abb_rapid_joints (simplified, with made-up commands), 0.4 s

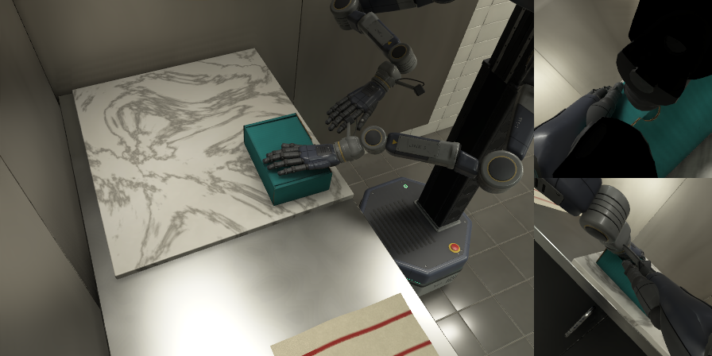R joints 33 61 -105 117 4 -76 79, 452 -10 63, 30 8 -95, 92 26 31, 29, tips 56 104 75, 27 144 97, 5 153 102, -18 145 97, -40 123 85. L joints 29 57 -88 73 4 -32 62, 671 46 24, 44 -15 -88, -84 27 -47, 28, tips 55 -104 75, 27 -141 99, 5 -153 101, -18 -145 97, -40 -123 85. Torso joints 650. Base. Camera 1084 751 986, -27 -57 -77, -92 40 2
T_ROB_R: MoveAbsJ [32.9,61.2,-105.0,117.1,4.3,-76.3,78.6], v10, fine, tool0;
T_ROB_R: g_MoveTo 29.4;
T_ROB_R: Set_thumb [55.6,103.9,74.6];
T_ROB_R: Set_index [26.6,143.6,96.8];
T_ROB_R: Set_middle [4.6,153.1,101.8];
T_ROB_R: Set_ring [-17.8,145.2,97.0];
T_ROB_R: Set_little [-39.7,122.9,85.2];
T_ROB_L: MoveAbsJ [28.9,56.7,-88.3,73.1,3.5,-31.6,62.3], v10, fine, tool0;
T_ROB_L: g_MoveTo 28.5;
T_ROB_L: Set_thumb [55.4,-103.7,74.6];
T_ROB_L: Set_index [26.7,-141.4,99.2];
T_ROB_L: Set_middle [4.7,-153.0,100.6];
T_ROB_L: Set_ring [-17.7,-144.6,97.3];
T_ROB_L: Set_little [-39.7,-123.0,85.2];
Set_torso [649.9];
Set_base [0.0,0.0,0.0];

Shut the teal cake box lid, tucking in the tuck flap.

T_ROB_R: MoveAbsJ [40.0,62.6,-107.3,124.1,4.7,-77.0,77.4], v100, fine, tool0;
T_ROB_R: g_MoveTo 29.3;
T_ROB_R: Set_thumb [55.6,103.5,74.4];
T_ROB_R: Set_middle [4.3,153.3,102.5];
T_ROB_R: Set_little [-39.5,122.5,85.6];
T_ROB_L: MoveAbsJ [30.2,67.4,-89.8,80.4,21.2,-40.9,56.3], v150, fine, tool0;
T_ROB_L: g_MoveTo 28.3;
T_ROB_L: Set_thumb [55.6,-104.1,75.4];
T_ROB_L: Set_index [26.7,-142.9,98.1];
T_ROB_L: Set_middle [4.2,-152.4,102.3];
T_ROB_L: Set_ring [-17.7,-144.7,97.2];
Set_base [0.2,0.0,0.0];
